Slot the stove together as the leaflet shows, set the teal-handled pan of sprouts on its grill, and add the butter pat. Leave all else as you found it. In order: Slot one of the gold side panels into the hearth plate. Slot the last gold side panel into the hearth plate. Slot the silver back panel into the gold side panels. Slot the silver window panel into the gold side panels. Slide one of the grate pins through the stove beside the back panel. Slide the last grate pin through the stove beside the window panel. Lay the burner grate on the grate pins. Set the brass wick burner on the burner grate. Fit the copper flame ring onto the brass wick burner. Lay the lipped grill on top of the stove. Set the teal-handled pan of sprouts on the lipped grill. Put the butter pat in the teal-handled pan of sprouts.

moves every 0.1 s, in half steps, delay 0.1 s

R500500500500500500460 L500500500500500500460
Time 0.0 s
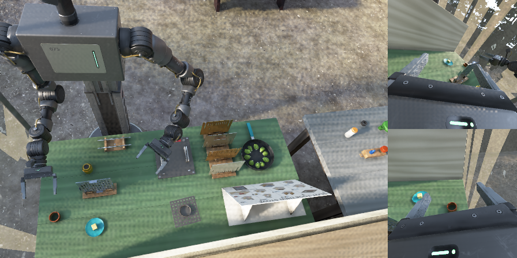C561 R361815327518529406405482476110e348799456 L476807365444507418419476553110e528775479

R500486500 L500486500
R500466500 L500466500
R500444500 L500444500
R500430500 L498430501
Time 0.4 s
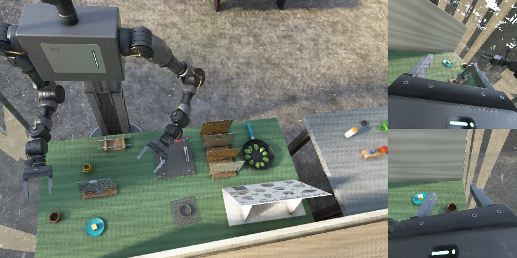C561 R361811327518529406405482476074e348799456 L476803365444507418419476553084e529774480

R500430500 L500430500
R500440500 L500442500
R500464500 L500464500
R500484500 L500482500
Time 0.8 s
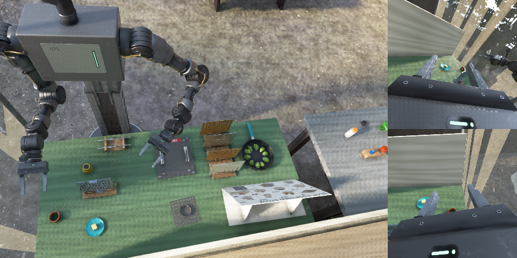C561 R361798327518529406405482476070e349799454 L476790365444508418419476553070e534769480

hold
hold
hold
B498500503
B492500511
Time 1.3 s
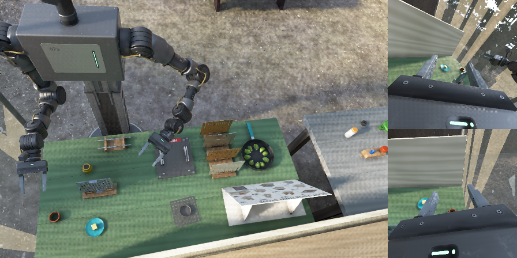C561 R361797327518529406405482476070e350799454 L476789365444507418419476553070e535768481

B484500522
L501498507 B476499534
R501494507 B469499544
B462498554
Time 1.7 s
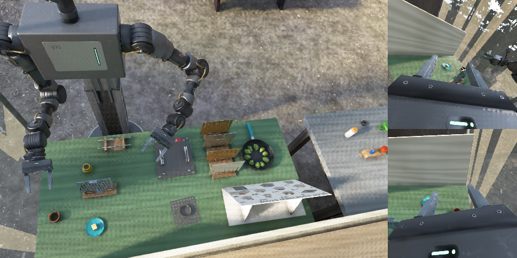C561 R371798331525530408407482469070e351799459 L483789377450508414415476547070e533768502

R501498504 L501498504 B456498561
B451497569
R500498503 B447496573
L498498504 B444496578
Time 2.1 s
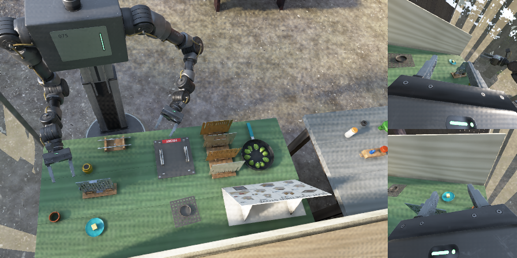C561 R392798344539530413413482455070e351799466 L495789408464507407409476533070e525768535

B441496580
R497498503 B441495581
B441495582
B443495579
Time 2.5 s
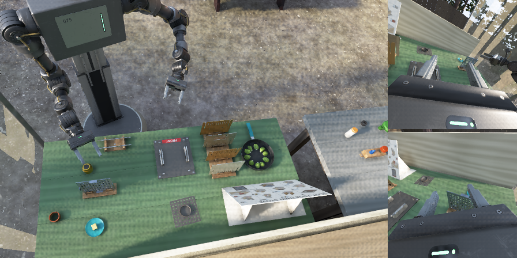C561 R418797370558529424426482436070e350799479 L504789457487507401404476511070e503768586

B446496573
B449496570
B455497562
L499500496 B460497555
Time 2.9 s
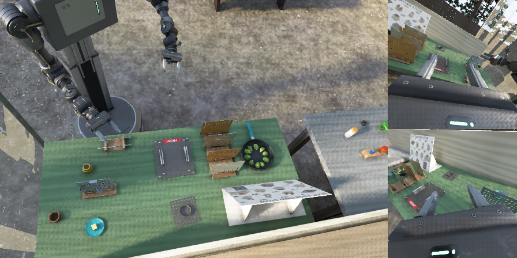C561 R436797400574529439442482421070e347799490 L500789503509507401404476489070e471768629

R500502494 B466498546
B473498536
R499502496 L500500494 B481499525
B489499515
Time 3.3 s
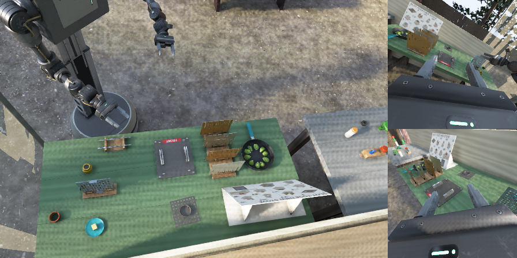C561 R444797420582529450454482413070e343799497 L493789532524507403406476475070e446768653

R500504494 L504502492 B497499507
B506499508
B515499514
B524500524
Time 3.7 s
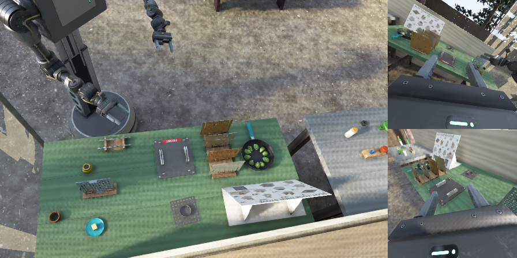C561 R445797423583529452456482412070e342799498 L491789535526507404407476473070e442768655

L503502500 B532500532
R506502500 L504502502 B540501539
B547502543
B554502549
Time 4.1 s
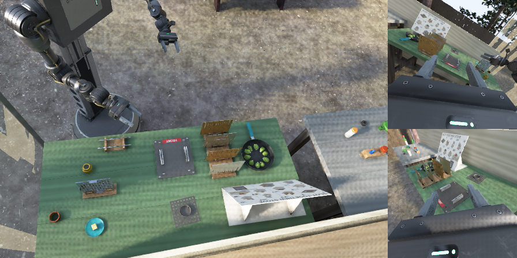C561 R464797422586529458462482409070e356799490 L502789537532507406409476467070e446768654

R504502499 B559503552
B564504556
B568504559
B572505559
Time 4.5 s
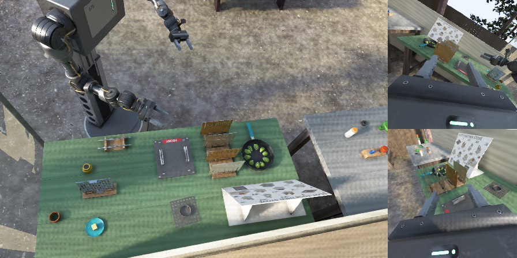C561 R501797425591529470475482405070e385799477 L523789545545507411414476454070e450768652

L504502502 B572505560
B574505560
B573505558
B571505557
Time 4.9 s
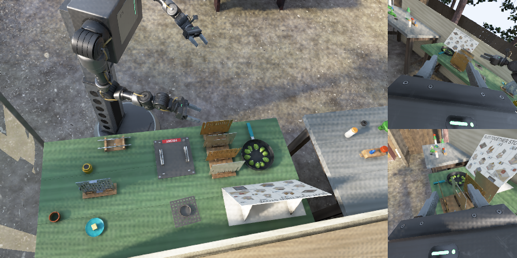C561 R547797436595529487492482402070e423799467 L548789558560507420424476440070e457768651

B570505555
B565504549
B560504544
B554503541
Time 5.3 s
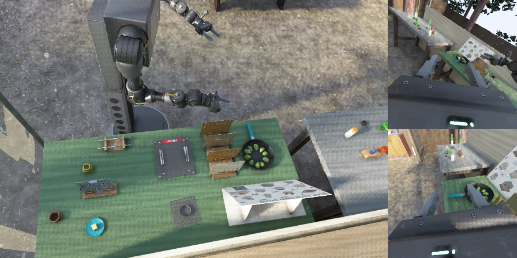C561 R589798454595530502508482402070e461799464 L569789574572507431434476428070e464768651

L494498500 B548503536
B541502530
R496498498 B533502524
B526502518
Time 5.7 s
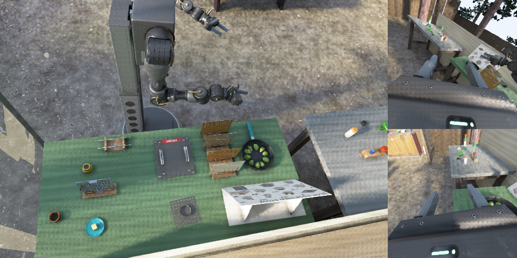C561 R618797472594530514520482404070e492799466 L584789589580507441444476421070e470768652

R496498495 L497498497 B516501512
B508501504
B501501499
B499501494
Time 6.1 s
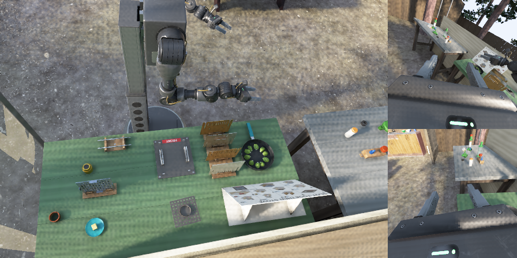C561 R625798476594530517523482404070e497799466 L588789592582507443446476419070e472768652

B499501488
B500501481
B500501473
R502502499 L503500497 B501501466
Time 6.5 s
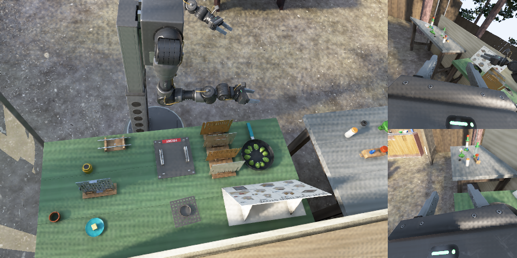C561 R622797471595529513519482404070e495799466 L589789588580507440443476421070e477768652

B501501460
L500498497 B500501453
L502500499 B499501447
R499500498 B500501442
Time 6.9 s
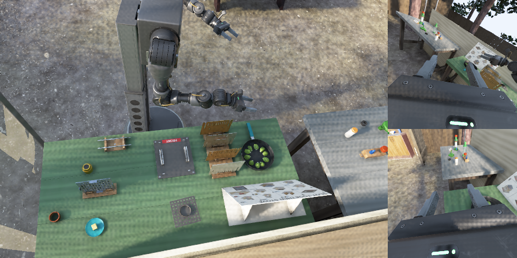C561 R616797454596529503508482402070e489799464 L597789574572507431435476428070e492768651

B501501438
R500500497 B501501432
R500500497 L500500497 B500501428
B500501425
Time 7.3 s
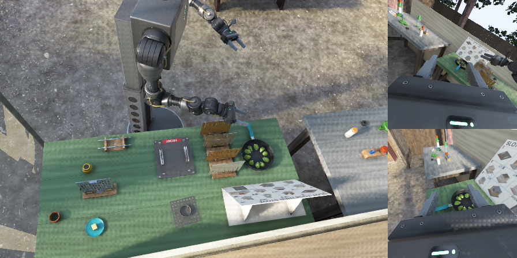C561 R603797430594529485490482402070e479799462 L606789551559507419423476441070e516768646

B501501423
B501501418
B501501416
B501501414
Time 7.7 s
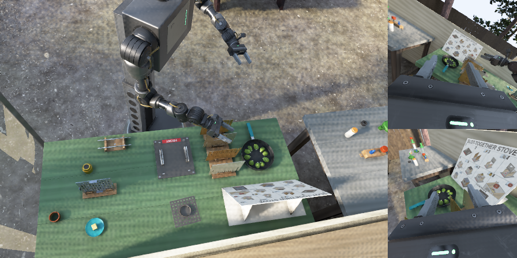C561 R579797403589529465469482407070e466799462 L610789521539507408412476460070e544769633

R499500498 B501502414
B501502411
B501502412
B501502412
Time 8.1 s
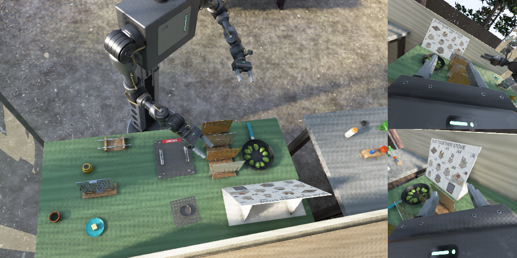C561 R547797381577529443446482418070e453799467 L606789487515507401404476484070e571769612

L500500500 B501502413
B501502415
B502502416
B502502418
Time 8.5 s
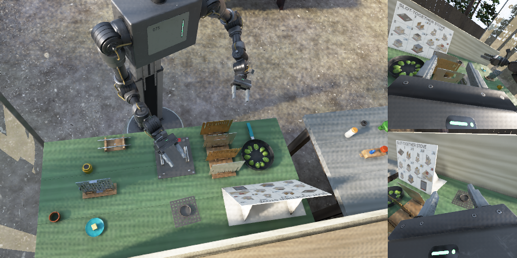C561 R510797367560529426427482434070e440799474 L594789455489507401403476508070e591769585

B502502421
B502502424
B502502428
R501500502 B502502433
